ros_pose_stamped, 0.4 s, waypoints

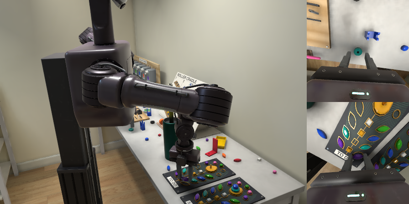R 320 -48 840, 0 0 -100, 90 -43 0, 33. L 59 486 843, 0 -1 -100, 45 -89 0, 44. Base. Camera 226 -892 1460, -2 94 -33, 100 0 -5
right_pose: {position: {x: 0.3202, y: -0.0482, z: 0.8405}, orientation: {x: 0.847, y: 0.532, z: 0.001, w: 0.001}}
right_gripper: {position: 0.0335}
left_pose: {position: {x: 0.0590, y: 0.4859, z: 0.8425}, orientation: {x: 0.973, y: 0.231, z: -0.003, w: 0.003}}
left_gripper: {position: 0.0440}
base: {forward: 0.0000, left: 0.0000, turn_left: 0.000}

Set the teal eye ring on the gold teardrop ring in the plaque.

right_pose: {position: {x: 0.3193, y: -0.0481, z: 0.8402}, orientation: {x: 0.847, y: 0.531, z: 0.001, w: 0.001}}
right_gripper: {position: 0.0005}
left_pose: {position: {x: 0.0581, y: 0.4861, z: 0.8384}, orientation: {x: 0.973, y: 0.229, z: 0.000, w: -0.002}}
base: {forward: -0.0001, left: 0.0000, turn_left: 0.000}
